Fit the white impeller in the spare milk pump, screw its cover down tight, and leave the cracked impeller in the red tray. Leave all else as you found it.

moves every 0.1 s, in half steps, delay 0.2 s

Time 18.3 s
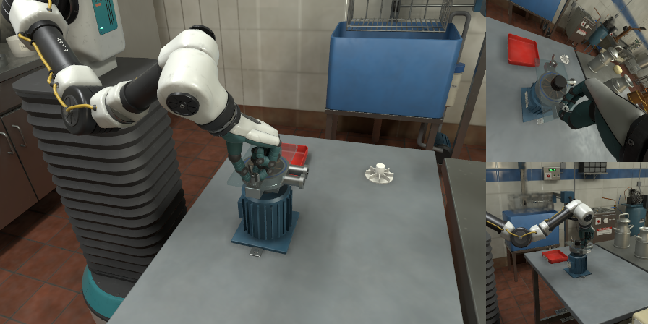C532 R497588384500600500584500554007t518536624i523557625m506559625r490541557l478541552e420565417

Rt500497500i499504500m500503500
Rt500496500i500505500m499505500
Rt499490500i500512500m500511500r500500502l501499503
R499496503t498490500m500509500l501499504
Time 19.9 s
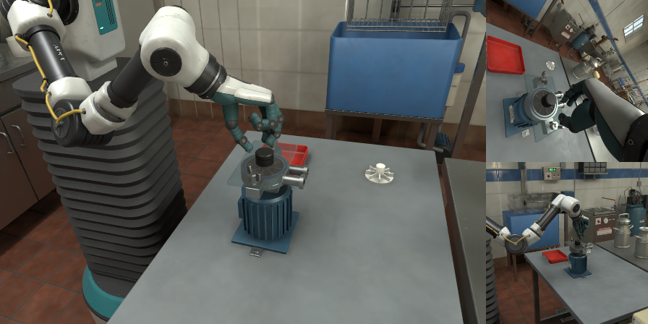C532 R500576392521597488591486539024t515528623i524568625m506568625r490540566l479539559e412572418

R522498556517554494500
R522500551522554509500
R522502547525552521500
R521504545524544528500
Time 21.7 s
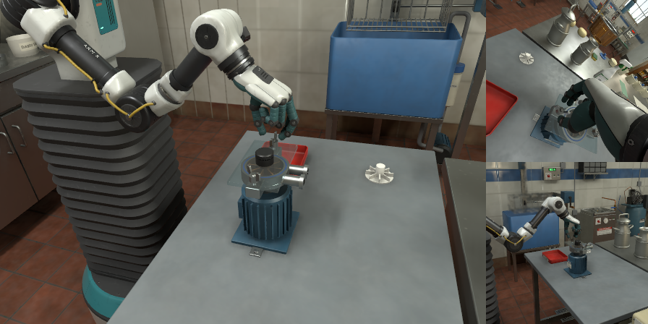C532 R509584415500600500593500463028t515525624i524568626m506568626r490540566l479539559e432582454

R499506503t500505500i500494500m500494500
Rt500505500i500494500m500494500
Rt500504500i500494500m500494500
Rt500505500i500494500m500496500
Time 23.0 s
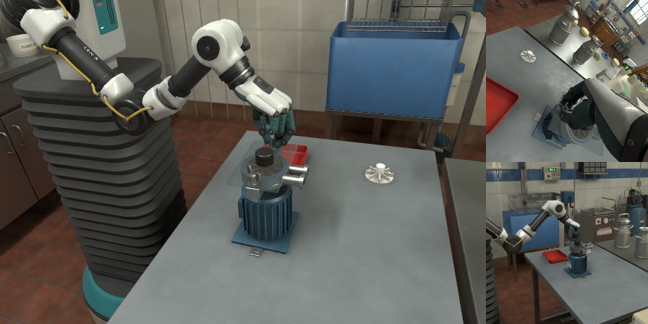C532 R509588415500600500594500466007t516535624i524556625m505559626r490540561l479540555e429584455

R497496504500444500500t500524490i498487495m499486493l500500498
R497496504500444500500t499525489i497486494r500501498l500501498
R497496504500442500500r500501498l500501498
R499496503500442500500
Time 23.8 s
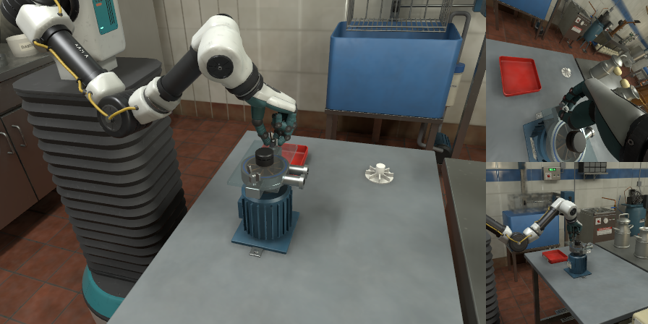C532 R509588415500600499589500545007t518535624i523557625m505558625r490541557l478541551e428577438

R499494503500488500500t500499500i499501500m500501500r500499501l500499501
Rt500497500i500504500m500503500
Rt500496500i500505500m500505500
Rt499489500i500513500m500512500r500499504l500500502
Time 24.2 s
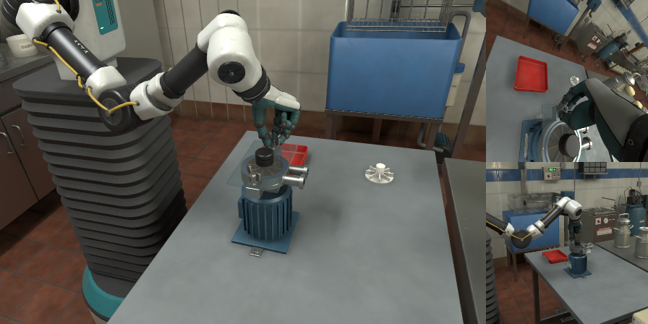C532 R509587415500600500578500562010t518533624i523558625m505559626r490541557l478541551e431572434

Rt498490500i500511500m501511500l501499505
R499496503t498494500i500507500m501507499r500500507
R499494503m501501500l501499502
R499468503l500500502
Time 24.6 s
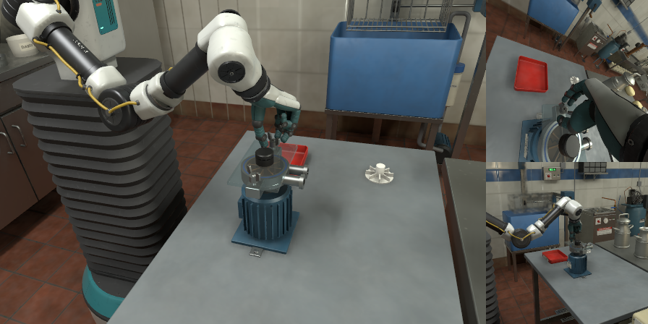C532 R509587415500600500578500562032t516523624i524570625m505570626r490540560l478540555e431572434

R497438504500502500500r500500502
R496438502506520495500l500500502
R496460502514542491500l500500502
R495480498518554487500
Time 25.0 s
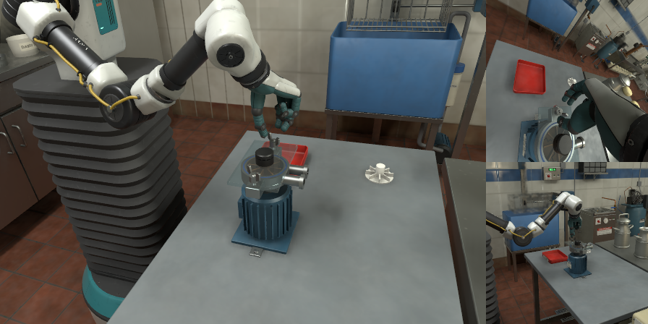C532 R509579415501600501580499560032t515523624i524570625m506570626r490540565l478540557e432570434

R496488500519558484500l501500501
R496500500515554484500
R497510504511546486500
R497512504506530490500
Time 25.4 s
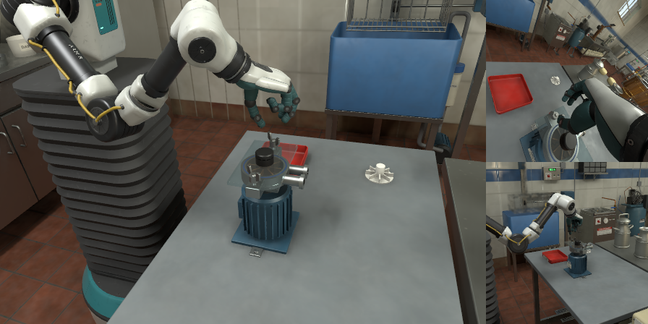C532 R508576414513599511596485523032t515523624i524570625m506570626r490540566l479539559e424577432

R499506503504514494500
R499500503501506497500
hold
hold
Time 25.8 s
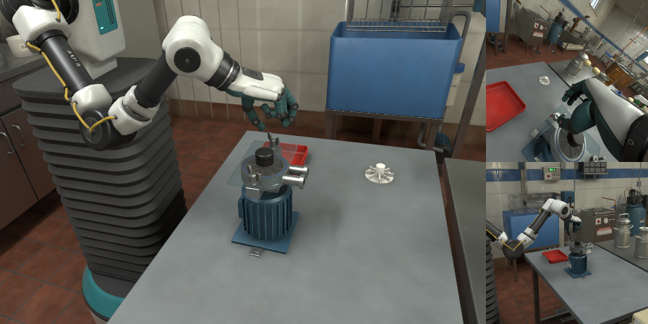C532 R509578415522597512597478504032t515523624i524570625m506570626r490540566l479539559e418584434

hold
Rt509505501i501508501m500503501r500500501
Rt534520495i502531498m500516504r500497510l500500502
Rt550540481i503556486m500546500r497518543l498503524
Rt543556464i502560474m499564488r492566552l489530544
Rt510562455i500539478m498559479r492601524l481574530
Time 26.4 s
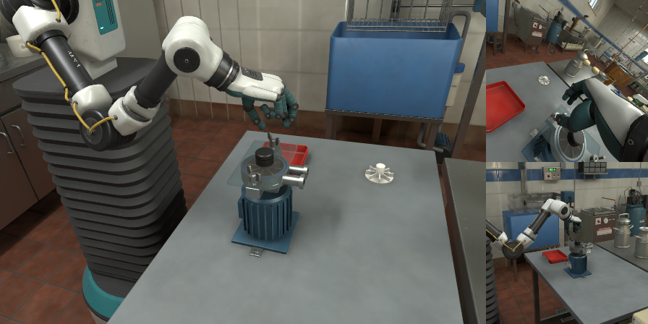C532 R509578415522597512597478503034t527528625i525580626m506575627r490539568l479539560e417584435

Rt489547465m498539476r495585494l483579504
Rt491522482i500507492m499511492l490547490
Rt495505495i498497503m500499501r501511491
Rt499488508i492471521m499469517r501489507l500498501
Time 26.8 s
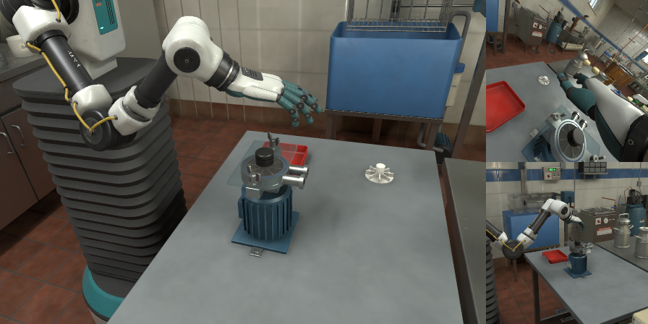C532 R509578415522597512597478503031t564595580i526638602m505645611r482629612l462603601e417584435

Rt490474514i491436529m500420507r503439516l503469512
Rt479461511i493418519m501407474r506406487l512433497
Rt467454498i498440506m502430450r506418456l515429471
Rt473466493r504459449l508454457
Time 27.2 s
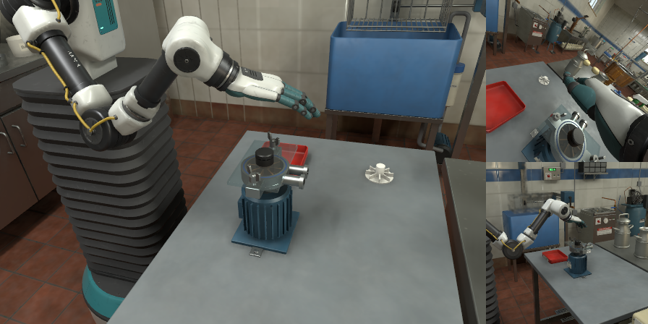C532 R509578415522597512597478503007t556592583i519614621m504613625r484621615l462609597e417584435

Ri500492498l505486471
Rt493492499l504500488
Rt497497498i500495499r500500497l501501496
Rl501501496
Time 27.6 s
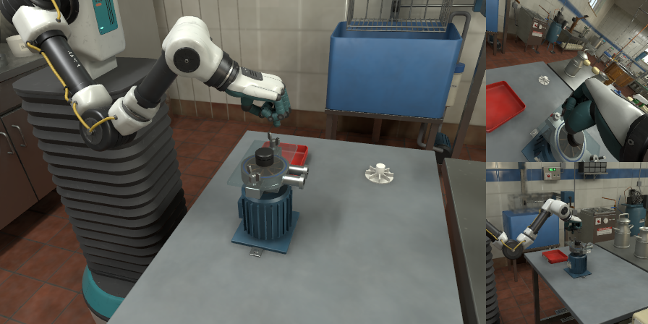C532 R509578415522597512597478503000t524547582i517554626m506544576r490540569l477538564e417584435

Ri501496499l500500498
Ri500497499
hold
Ri500499500
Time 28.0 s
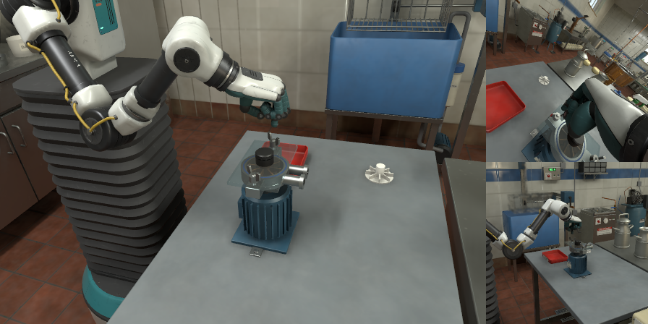C532 R509578415522597512597478503000t521544580i517549625m506543575r490540566l478539560e417584435

R502510513
R508530525
R508540525
R502540514
R490528507
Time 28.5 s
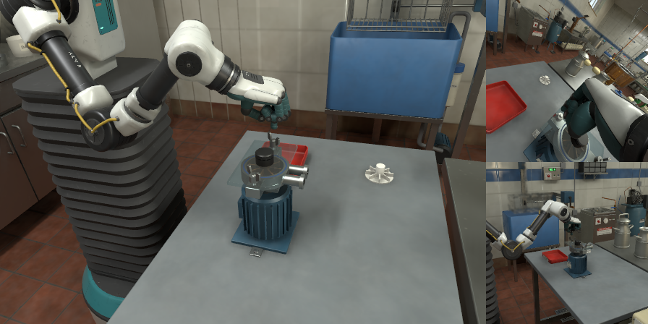C532 R510583418522597512597478503000t521544580i517547624m506543575r490540566l477539560e417587439

R478510506
R474498501
R475496494
R477496484
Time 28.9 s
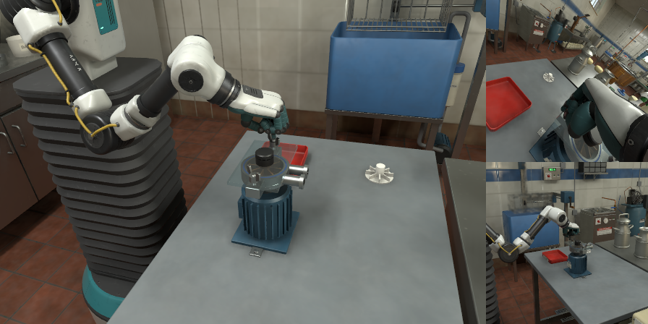C532 R507588419522597512597478503000t521544580i517549625m506543575r490540566l477539560e412589439

R484496475i500498499
R494496469i500497499
R505496469
R516496473
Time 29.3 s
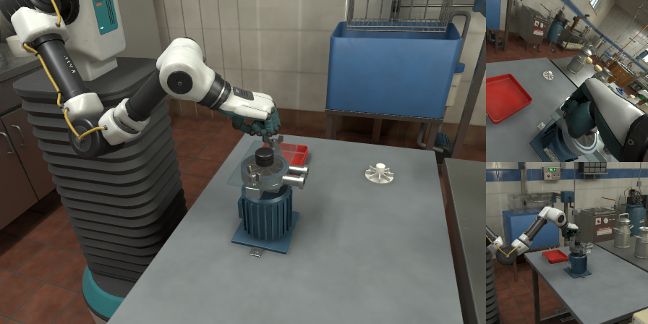C532 R504588415522597512597478503000t521544580i517548625m506543575r490540566l477539560e409589435

R524496480
R527496492i500502501
R528496502
R524496513i499504501
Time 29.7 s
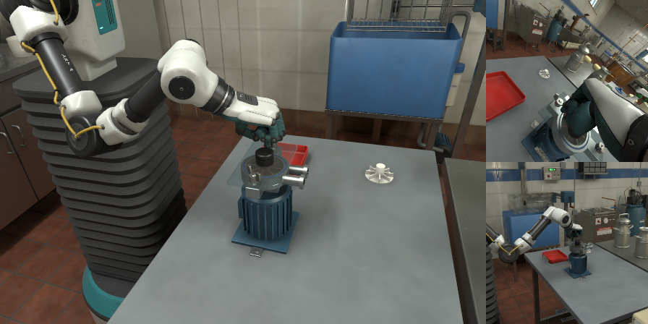C532 R506588410522597512597478503000t521544580i518545623m506543575r490540566l477539560e411586432

R520496524i499506502
R513496532i499506502
R502496537i499503501
R491498537
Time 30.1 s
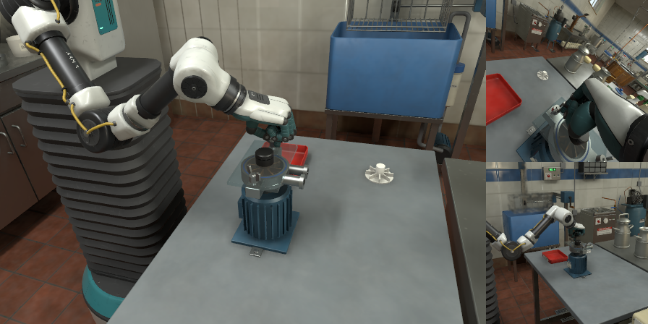C532 R512588411522597512597478503000t521544580i518545623m506543575r490540566l477539560e416585435

R483496535i500501501
R475496527i500498500
R470496516i500498499
R470498503i500498500
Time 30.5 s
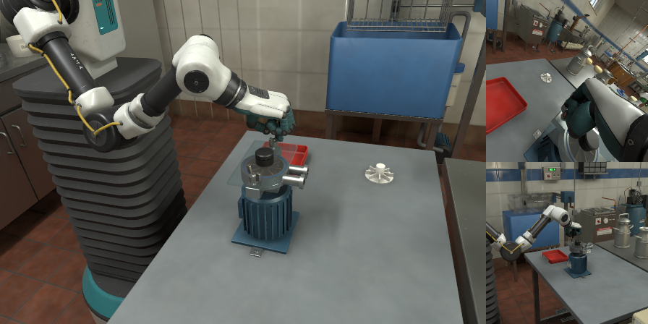C532 R511587417522597512597478503000t521544580i517552626m506543575r490540566l477539560e416587440

R473498490i500499500
R478498482
R485496474i501496499
R496496469i501496499
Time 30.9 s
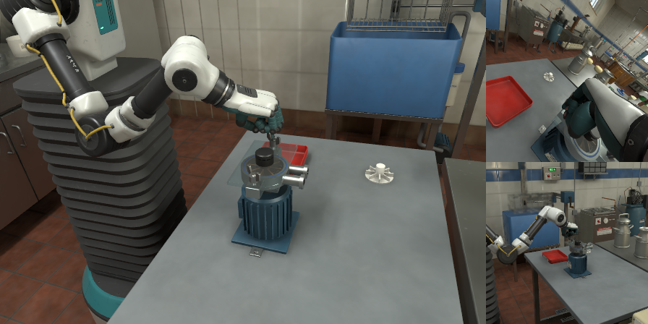C532 R505587418522597512597478503000t521544580i516554626m506543575r490540566l477539560e411589438

R507496468i500495499
R516498473i500495498
R524496480
R527496492
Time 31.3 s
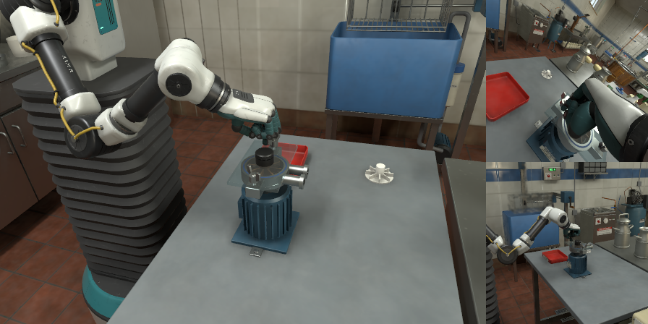C532 R504587412522597512597478504000t521544580i517548625m506543575r490540566l477539560e409587433

R528496502
R525496515i499504502
R521496525
R511496532i499505502
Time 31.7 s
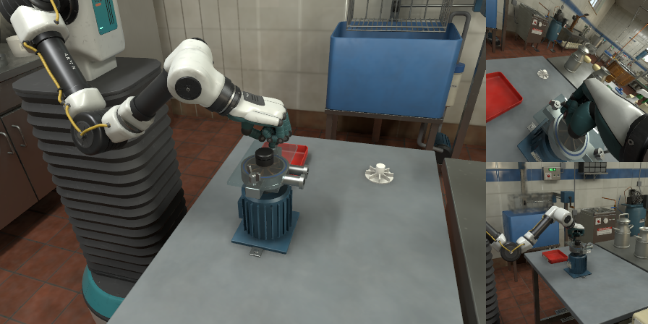C532 R509587409522597512597478503000t521544580i518543622m506543575r490540566l477539560e414585433

R500496538
R489496538i499502500
R482496533
R474496525
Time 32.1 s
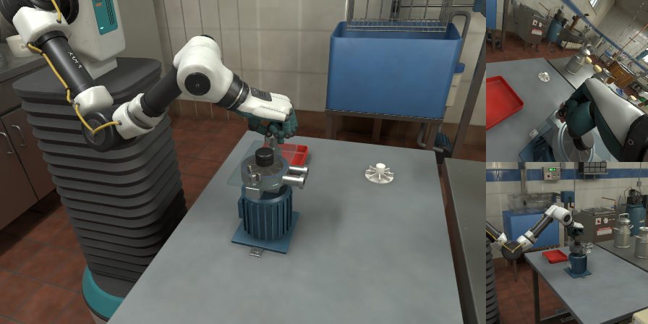C532 R512587414522597512597478503000t521544580i517548625m506543575r490540566l477539560e417586438

R470498516i500501500
R470498501
R475498490i499502501
R483498488
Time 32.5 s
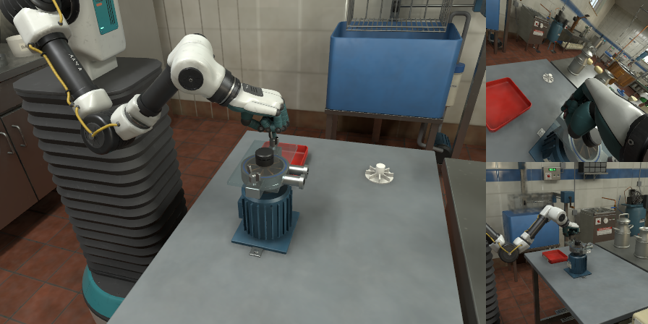C532 R508587419522597512597478503000t521544580i517548624m506543575r490540566l477539560e414589440

hold
hold
Ri500499500
hold
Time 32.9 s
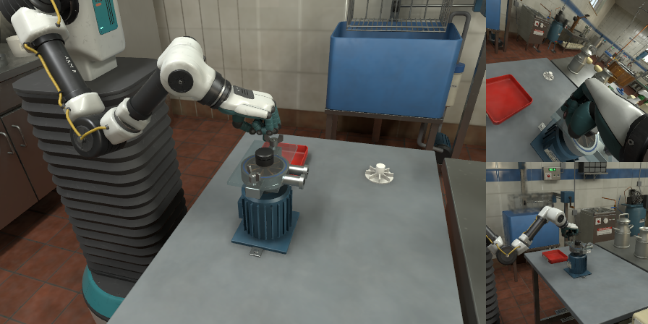C532 R504587417522597512597478503000t521544580i517550625m506543575r490540566l477539560e410589437

R497496493
R493496481i500499499
R495496471
R505496469i500499500
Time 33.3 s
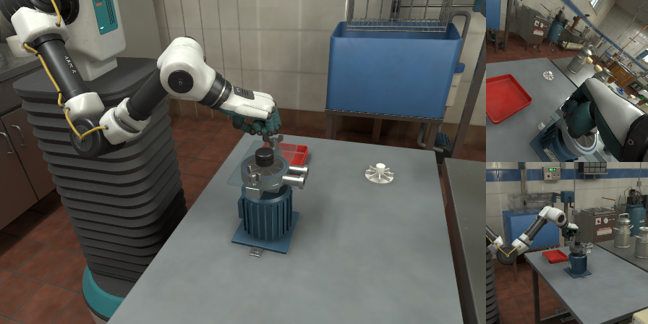C532 R504587416522597512597478503000t521544580i517549625m506543575r490540566l477539560e410589436

R517494474
R523496483
R526496494i499504501
R527496505
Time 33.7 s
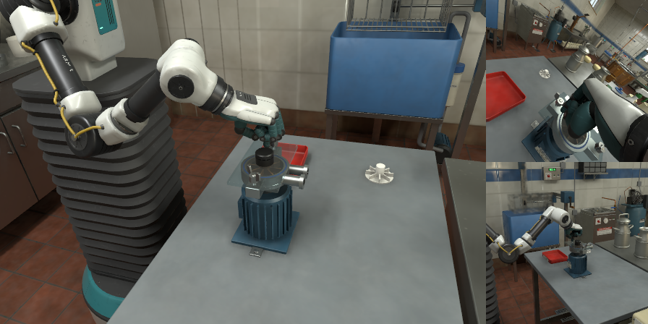C532 R506587410522597512597478503000t521544580i518544623m506543575r490540566l477539560e410586432

R524496518i499504502
R519496526
R509496533
R499496536i499505501
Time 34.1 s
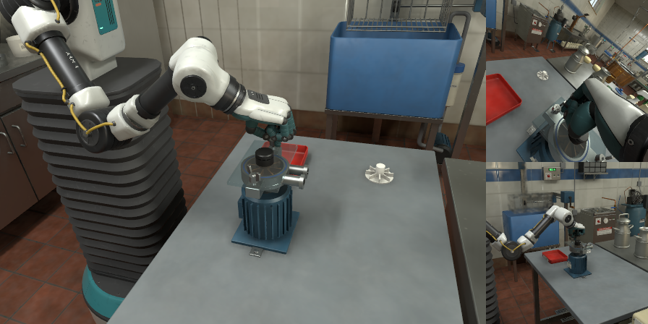C532 R511587410522597512597478503000t521544580i517546624m506543575r490540566l477539560e416585434

R489496538
R480498534i499504501
R474498525
R469498515
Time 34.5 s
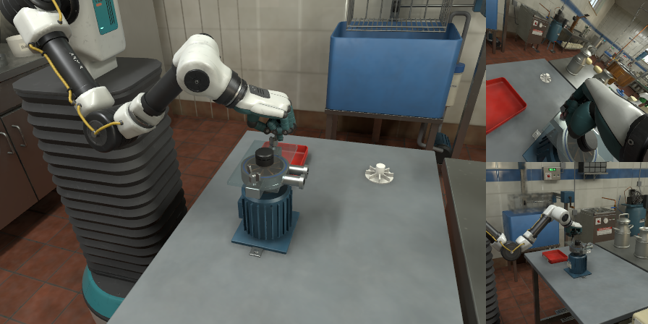C532 R511587417522597512597477503000t521544580i517549625m506543575r490540566l477539560e417587439

R469496499
R473496489
R482496480i500499500
R490496474
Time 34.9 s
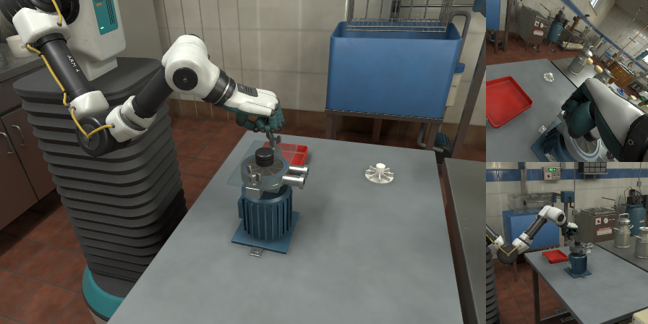C532 R506587418522597512597478503000t521544580i517551625m506543575r490540566l477539560e412589439

R499496470i500498499
R508496470
R517496474i500499500
R525496482i500500501
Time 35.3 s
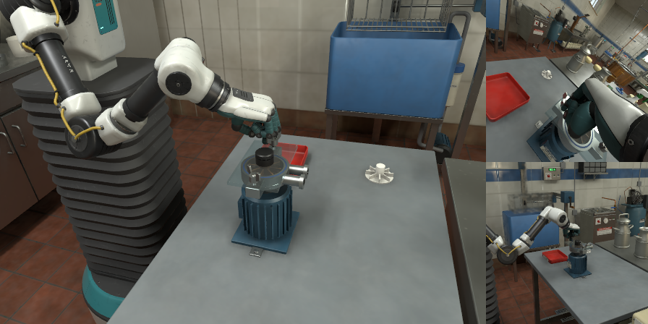C532 R504587413521597512597478504000t521544580i517547624m506543575r490540566l477539560e409588433

R530496493
R529496504i499502501
R524496518i499503501
R517496527
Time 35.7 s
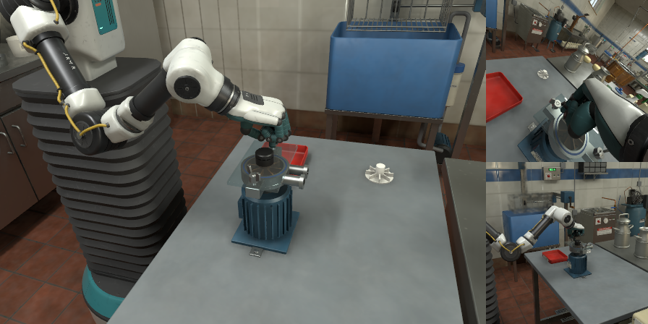C532 R509587409522597512597478503000t521544580i518544623m506543575r490540566l477539560e413585432

R509496533i499506502
R500496538
R488496536i499503501
R481498534
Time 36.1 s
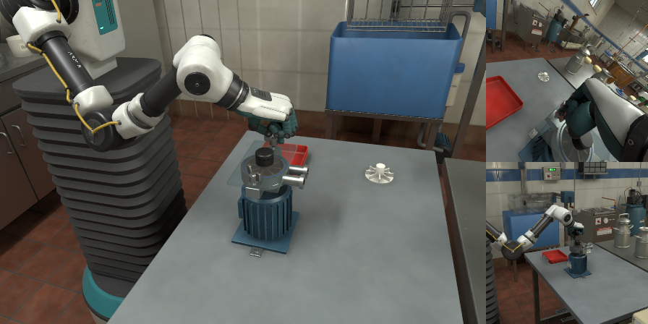C532 R512587413522597512597478503000t520544580i517548625m506543575r490540566l477539560e417585437

R474498524i499500500
R470496512i500497499
R472496498i500497499
R476496487
